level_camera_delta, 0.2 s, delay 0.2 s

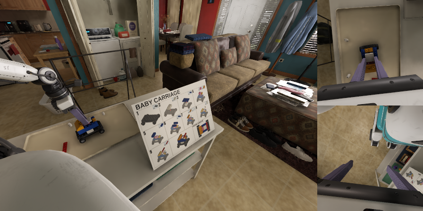R 250 244 -51, 0 100 0, -82 0 57, 128. L -385 426 420, 13 99 11, 63 0 -78, 31. Base. Head 35 38. Camera 529, 0 61 79, 100 0 0

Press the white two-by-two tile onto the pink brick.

R500500500 L503504503500500500469 B500500500
